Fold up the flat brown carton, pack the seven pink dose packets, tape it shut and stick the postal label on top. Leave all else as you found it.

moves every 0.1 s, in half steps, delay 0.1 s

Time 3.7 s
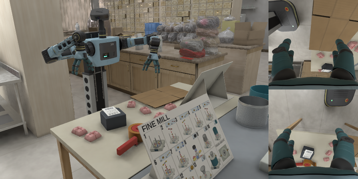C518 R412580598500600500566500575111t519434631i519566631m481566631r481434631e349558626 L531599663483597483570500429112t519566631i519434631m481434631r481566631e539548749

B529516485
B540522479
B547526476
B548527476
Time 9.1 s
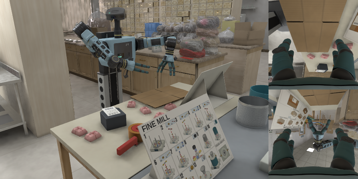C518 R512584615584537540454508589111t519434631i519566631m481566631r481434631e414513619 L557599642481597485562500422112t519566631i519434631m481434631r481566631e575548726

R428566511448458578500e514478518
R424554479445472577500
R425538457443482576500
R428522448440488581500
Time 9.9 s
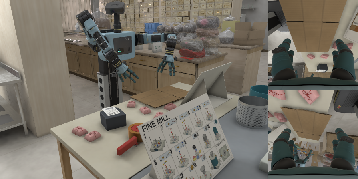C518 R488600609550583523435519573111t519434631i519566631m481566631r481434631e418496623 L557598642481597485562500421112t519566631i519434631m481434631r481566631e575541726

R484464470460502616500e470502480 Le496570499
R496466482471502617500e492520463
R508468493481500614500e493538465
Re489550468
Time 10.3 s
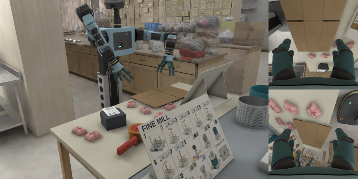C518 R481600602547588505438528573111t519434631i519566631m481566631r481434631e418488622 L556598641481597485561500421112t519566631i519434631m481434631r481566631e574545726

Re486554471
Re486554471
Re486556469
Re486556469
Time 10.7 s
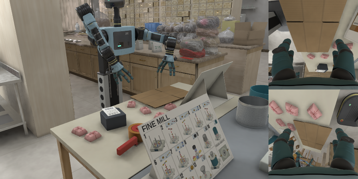C518 R480600602546589504438529573111t519434631i519566631m481566631r481434631e419487622 L557599642481597485562500422112t519566631i519434631m481434631r481566631e574548727

Re486556469
Re484556470
Re484556470
Re494508508
Re494508508
R499498503500500500500t500511500i500489500m500489500r500511500 L499516503t500495500i500505500m500505500r500495500
Rt500512500i500488500m500488500r500512500 L499552503
Rt500511500i500489500m500489500r500511500 L499572503t500495500i500505500m500505500r500495500
Rt500511499i500490499m500490499r500510499 L499558503i500503501m500503501r500497501
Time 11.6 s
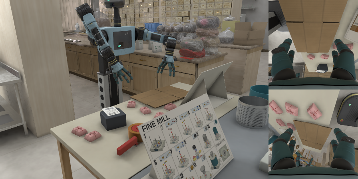C518 R480600602546589504438529573100t519442632i519559632m481559632r481441632e419487622 L557601642481597485562500422109t519562631i519437631m481437631r481563631e574549727

Rt500511500i500489500m500489500r500511500 Lt500488502i500518503m500518503r500482503
Rt500504500i500498500m500498500r500502500 Lt500496501i500507502m500507502r500493502
Rt500508500i500487500m500487500r500513500 Lt500488502i500519502m500519502r500481502
Rt500503500i500497500m500497500r500503500 Lt500505499i500493498m500493498r500507498
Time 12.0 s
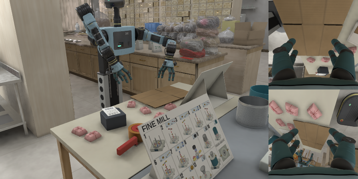C518 R480600602546589504438529573077t519454631i519548631m481548631r481452631e419487622 L557609642481597485562500421090t519554633i519448633m481448633r481552633e573552727

Ri500496500m500496500r500504500
Rt500507500i500490500m500490500r500510500 Li500488497m500488497r500512497
R498498501t500499500i500499500m500499500r500501500
R494498494499506498500t500499500
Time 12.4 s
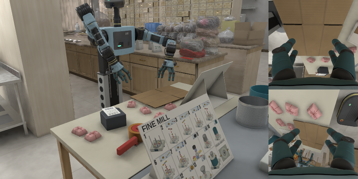C518 R480600602546589504438529573068t519458631i519542632m481542632r481458632e419487622 L557609642481597485562500422098t519558632i519444632m481444632r481556632e573552727

R481494481499518496500
R466492467499534492500
R446490452502550487500r500498500
R431494445504564482500i500501500m500501500 L499498503
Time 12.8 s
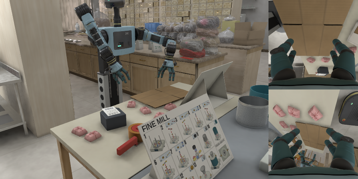C518 R478599599548588500444530577068t519457631i519542631m481542631r481458631e415487622 L557609642481597485562500422102t519559632i519441631m481441631r481559631e573552727

R419500445507576477500
R417510452510582473500
R424522462511582471500
R441534473512576473500
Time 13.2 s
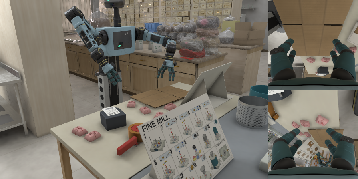C518 R467598589555582483481532593068t519457631i519542631m481542631r481457632e397492624 L557609642481597485562500421102t519559632i519441631m481441631r481559631e573552727

R465542482510566478500e390622511
R494550494510552484500e413634505
R527554510510536491500e439646495
R557560534514518498500e471652482
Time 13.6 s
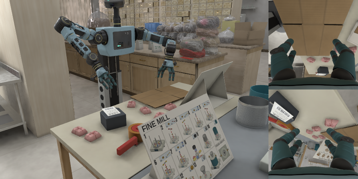C518 R459604584556575466522526594068t519457631i519542631m481542631r481457632e378510627 L557608642481597485562500421102t519559632i519441631m481441631r481559631e573552727

R589558559516500505500e504650467
R613552587519480513500e537640454
R629540611519462519500e565622443
R631524627514446525500e591596436
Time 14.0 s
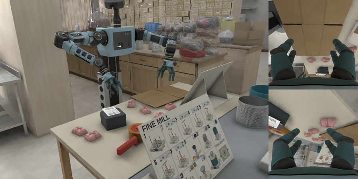C518 R470614591554578469527518595068t519457631i519542631m481542631r481457632e376533623 L557609642481597485562500422102t519559632i519441631m481441631r481559631e573553727

R621512637508434529500e612568431
R603498634499424536500e627536431
R576490620492422539500e629508438
R548486602486422540500e624486448
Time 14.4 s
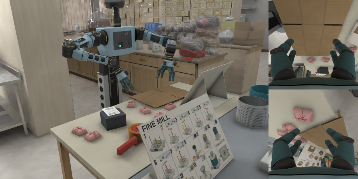C518 R490618612548587491494514599068t519457631i519542631m481543631r481457632e391547613 L557609642481597485562500422102t519559632i519441631m481441631r481559631e573552727

R524486580482426540500e617470459
R507484559480434540500e603460468
R496486539478444537500e590456479
R490486522481454532500e573458486
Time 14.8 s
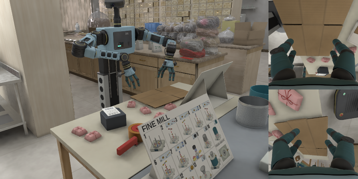C518 R496616626529596499451516586068t519457631i519543631m481543631r481457632e409544605 L557609642481597485562500422102t519559632i519441631m481441631r481559631e573552727

R489488512483466525500e554462491
R489492506489478518500
R493494504493488511500
hold
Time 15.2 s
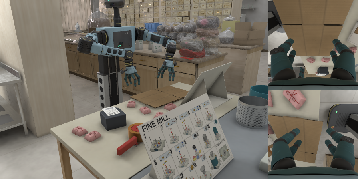C518 R494614629515599495431514571068t519457631i519543631m481543631r481457632e419537603 L557609642481597485562500422102t519559632i519441631m481441631r481559631e573552727

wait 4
R499498503
hold
hold
hold
R499504503e502504499 L499504503e499506498
R499518503e502516499 L499518503e499520498
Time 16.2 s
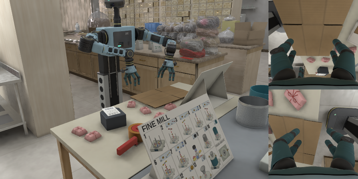C518 R494614629513599494429513570068t519457631i519543631m481543631r481457632e420537603 L557609642481597485562500422102t519559632i519441631m481441631r481559631e573552727

R499536503e502536499 L499536503e499538498
R499554503e502552499 L501554502e499554496
R501568502e503564501 L501568502e497562497
R501564502e504560501 L498564501e497560497
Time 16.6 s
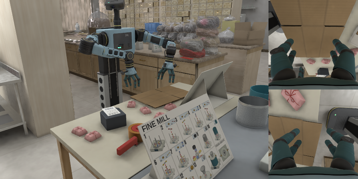C518 R494619629513599494429513570068t519457631i519543631m481543631r481457632e420541603 L557613642481597485562500422102t519559632i519441631m481441631r481559631e573557727

R499560503e502558499 L498558501e497556497
R499550503e500552500 L499550503e499552498
R499550503e500552500 L499550503e499552498
R499548503e500550500 L499548503e499552498
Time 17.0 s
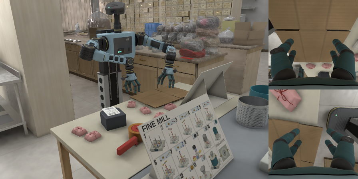C518 R494629629512599494430513570068t519457631i519543631m481543631r481457632e421551603 L557624642481597485562500421102t519559632i519441631m481441631r481559631e573566727

R498538501e500546500 L499538503e501548497
R500524500
hold
R499502503 L499502503
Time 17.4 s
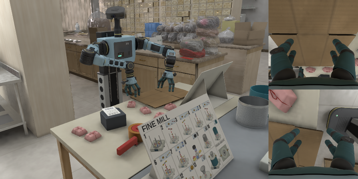C518 R494636629513599494429513570068t519457631i519543631m481543631r481457632e420558603 L557630642481597485562500422102t519559632i519441631m481441631r481559631e573574727

L499502503
hold
hold
R501496496501500502500 L500498500
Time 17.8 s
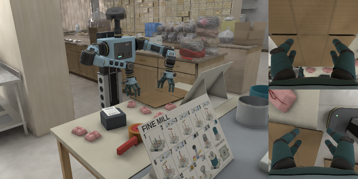C518 R494636629513599494429513570068t519457631i519543631m481543631r481457632e420558603 L557631642481597485562500422102t519559632i519441631m481441631r481559631e573574727

R508482474504502507500 L498482501
R517464448507504515500 L498468501
R522456432511504520500 L498468501500502500500
R523458429511504520500
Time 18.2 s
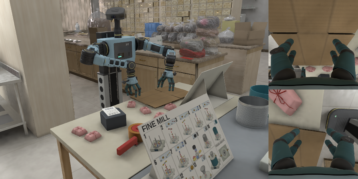C518 R495633624508600496430508571068t519457631i519543631m481543631r481457632e421557603 L557628642481597485562500422102t519559632i519441631m481441631r481559631e573573727

R515472451
hold
hold
R500496500
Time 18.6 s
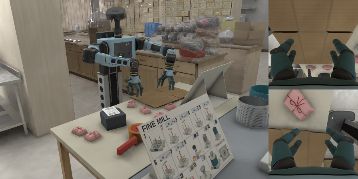C518 R498629616500600500430500572068t519457631i519543631m481543631r481457632e424555603 L557626642481597485561500421102t519559632i519441631m481441631r481559631e573572726

hold
hold
R498504501 L499532503
R497508499501498502500 L497560503500498500500
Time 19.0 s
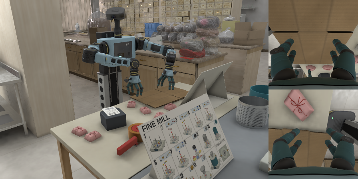C518 R498629616501600500431500572068t519457631i519543631m481543631r481457632e424555603 L557626642481597485561500421102t519559632i519441631m481441631r481559631e573572726

L497572503
L499562503
L501540502
L501524504
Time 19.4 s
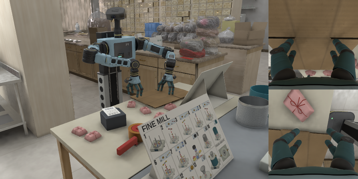C518 R497630616500600501430499571068t519457631i519543631m481543631r481457632e424556603 L557637642481597485562500421102t519559632i519441631m481441631r481559631e572576726

L509510510
L518508517
L530506526
L535502530
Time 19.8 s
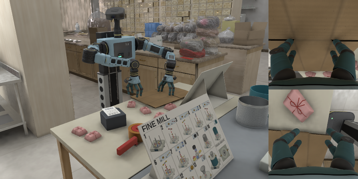C518 R497630616500600501430499571068t519457631i519543631m481543631r481457632e424556603 L558638643481597485562500422103t518559631i519440631m481441631r481559631e572577727

L530490526t501500499
L521474518i500501501
L509456510
L502446506
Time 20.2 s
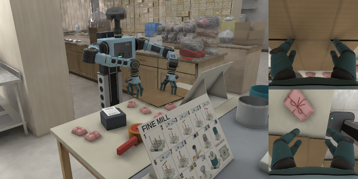C518 R498630616500600501430499571068t519457631i519543631m481543631r481457632e424556603 L562636646481597485562500422102t519559631i519441631m481441631r481559631e574576731

L499458503t500500501
hold
L499490503
hold
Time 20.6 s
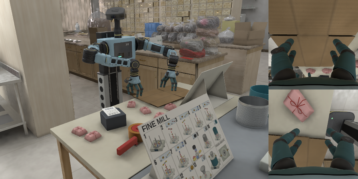C518 R497630616500600500430499571068t519457631i519543631m481543631r481457632e424556603 L562630646481597485562500422102t519559631i519441632m481441631r481559631e575574731

hold
hold
R502500506 L496522499
R505500509 L492542496
L492552496
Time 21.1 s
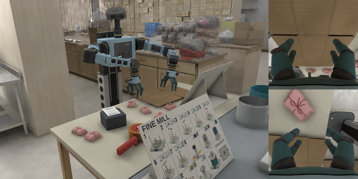C518 R497630616500600500430499571068t519457631i519543631m481543631r481457632e424556603 L562630646481597485562500422102t519559631i519441632m481441631r481559631e575574731

L493546498
L498530501
L501516504
L505508509
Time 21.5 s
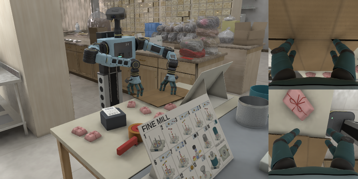C518 R498630617500600500430499571068t519457631i519543631m481543631r481457632e425556603 L562638646481597485562500421102t519559631i519441631m481441631r481559631e573577730

L510504511i500500499
L513490513
L510472511
L504456507t501499499
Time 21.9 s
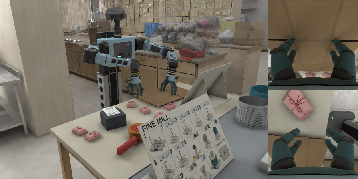C518 R498630617500600501430499571068t519457631i519543631m481543631r481457632e425556603 L563638647481597485562500422103t518560631i519441631m481441631r481559631e574577731

L501448504
L499460503i500500501
L498476501t500501500
hold
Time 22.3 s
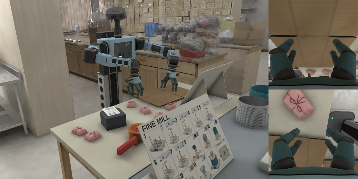C518 R498630617500600500430499571068t519457631i519543631m481543631r481457632e425556603 L563631647481597485562500422102t519558630i519441631m481441631r481559631e575574732

hold
hold
hold
hold
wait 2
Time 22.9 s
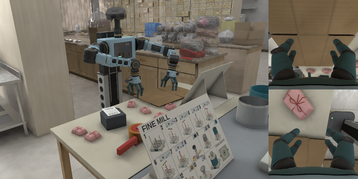C518 R498630617500600500430499571068t519457631i519543631m481543631r481457632e425556603 L563630647481597485562500422103t519560631i519441631m481441631r481559631e575574732

L498500501
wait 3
L523500537503502495500t500493500i500505499m500506500r500494500
R498502501 L547500573506504492500t500487500i500511499m500512500r500488500
L573502606509506489500t500487500i500511500m500512500r500488500
R498504501 L583502624510508486500t500493500i500512500m500512500r500488500
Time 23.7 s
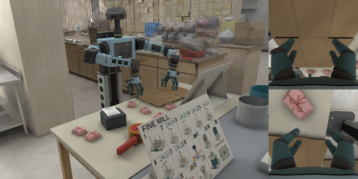C518 R498630617500600501430499571068t519457631i519543631m481543631r481457632e425556603 L566630651483598486561500421093t519554631i519445631m481445631r481555631e576573735

R498504501 L590504632512508485500t500494500i500505500m500505500r500495500
R497504499 L591504634511508484500i500505500m500504500r500495500
R496504499 L593504634512508485500t500495500i500504500m500505500r500495500
R496508499 L590506632512508485500t500490500i500515500m500516500r500484500
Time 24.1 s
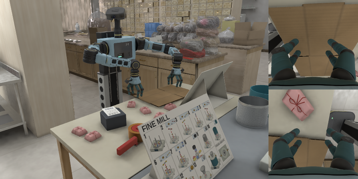C518 R498631617500600500430499571068t519457631i519543631m481543631r481457632e425556603 L581631671490599492558499419074t519544631i519454631m481455631r481545631e578570752

R496516501 L579516619512508485500t499500500i500501500m500501500r500499500
R496526501 L567526600511506488500t500502500i500499500
R498538501 L546540569508504491500r500507500
R498546501 L526546542
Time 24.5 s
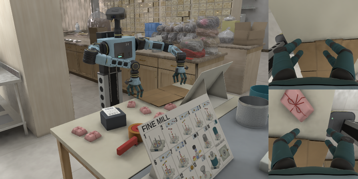C518 R498633617500600501430499571068t519457631i519543631m481543631r481457632e425557603 L594633690498600498554499416065t518541631i519460631m481461631r481539631e577568765

R501544502 L508544518503502497500
R503534503 L497534505
R506516506499500498500 L491520497
R507502508501500497500 L489510493
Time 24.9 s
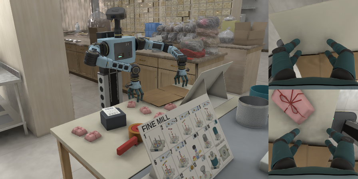C518 R498640617499600501430499571068t519457631i519543631m481543631r481457632e427560603 L598640695499600500553500415069t519543631i519458631m481457631r481543631e577569767

R507486508503500495500 L489502493
R504476507504500494500
R504468505506500492500
R504464505508500491500 L495498497
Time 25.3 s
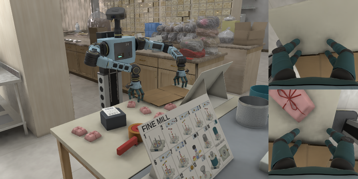C518 R499639618501600502430500571068t519457631i519543631m481543631r481457632e427560603 L597641695500600500553500415069t519543631i519458631m481457631r481543631e577570767

R506460506508500491500r500500499
R507456508508498493500r500499499
R510450511510498491500e491480499
R515442514510498491500
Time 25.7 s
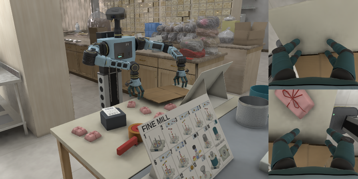C518 R500633618505600505431500572068t519457631i519543631m481543631r481459631e424559603 L597641695500600500554500416069t519543631i519458631m481457631r481542631e577570767

R521434520513498487500r500497500 L493500498r500502499
R530426526514496485500 L493500498
R539420536515494482500r500496500 L492500496
R550420544517494482500 Lr500503500
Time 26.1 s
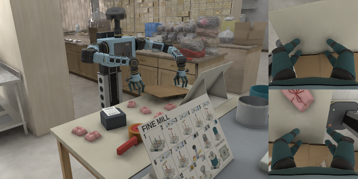C518 R502624619511599510432500573068t519457631i519543631m481543631r481459631e421555603 L598641695501600501555500417069t519543631i519458631m481457631r481541631e577570767

R562424555521492480500r500496501 Lr500505500
R572430565523490480500r500496502
R576442565525490479500 L489498491497510503500r500506500
R573446560525494475500 L500498500497506503500
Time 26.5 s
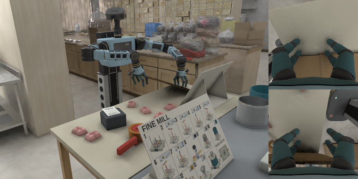C518 R511611626521596519432500573068t519457631i519543631m481543631r481455631e424553603 L597641695500600500555500417069t519543631i519458631m481457631r481543631e577570767

R571456561529498472500r500501500 L499496504494504508500
R571466563532498468500 L501494504490502514500
R573478562532498468500r500502500 L504492505485500524500r500501500
R573490560530500469500r500502500e533530504 L506490504477500533500
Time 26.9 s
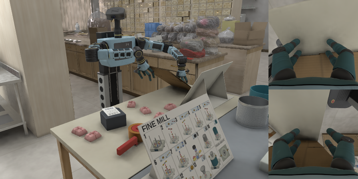C518 R523603636534588534430499572068t519457631i519543631m481543631r481455632e429555603 L597641695496600498553500415069t519543631i519458631m481457631r481545631e577570768

R572500558524500477500 L509490510471500541500r500499500
R569506557518502484500 L512490511466500545500r500498500
R568514558511502494500 L515490514463500546500
R566520558504502501500 L518490515463500546500
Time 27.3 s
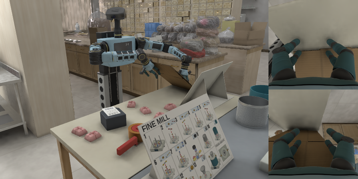C518 R535602646545577546430499571068t519457631i519543631m481543631r481456632e436559604 L598640696476596485553500415069t519543631i519458631m481457631r481545631e576570770

R565526556500502506500 L520490517461500547500
R562530555499502509500 L521492518462500544500
R559532550496502512500 L523494520464500544500
R554538548494502513500 L519498519467500540500
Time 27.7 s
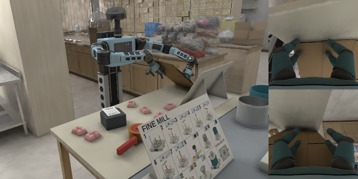C518 R546606655545576547431496572068t519457631i519543631m481543631r481456632e448560607 L601638698453581466554496416069t519543631i519458631m481457631r481544631e575572770

R544532538494502513500 L518502515473500532500r500499501
R526520523 L513498513480500521500
R508508510495498497500 L505494509485498511500
R495502497492492488500 L500490506486496502500
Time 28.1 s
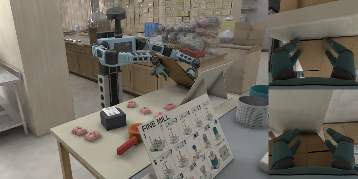C518 R554611661540580545432493573068t519457631i519543631m481543631r481456632e459561613 L605638700438564454555493417069t519543631i519457631m481457631r481543631e575577763

R484500484487484475500 L505484509482492496500
R476500472484476463500 L510476511472488490500i500499500
R469500464478470453500 L514470510463484483500
R465502459473468444500 L510464505456484476500e483478571
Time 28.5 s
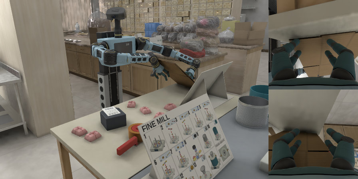C518 R553612659545578543427505568068t519457631i519543631m481543631r481456632e456562611 L606636701440559445558485420069t519543631i519457631m481457631r481543631e575578766

R467504456470470440500 L508460497451484468500e482472573
R469504458469472439500 L503458491447486461500
R473506456467476439500 L499458484445488455500
R475506458467478437500 L498458480444490451500
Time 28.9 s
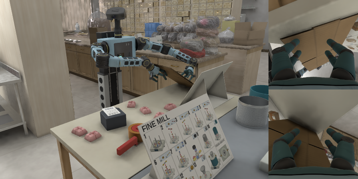C518 R549612653561568541423539551068t519457631i519543631m481543631r481456632e443566606 L608630701454550427560456433070t519543631i519457631m481457631r481543631e572574778

R478506459466480435500 L496460476444492451500
R481506460468482435500 L495464472446496452500
R484506465471488438500 L494468470450500456500
R490504470475492443500 L492474471455502460500
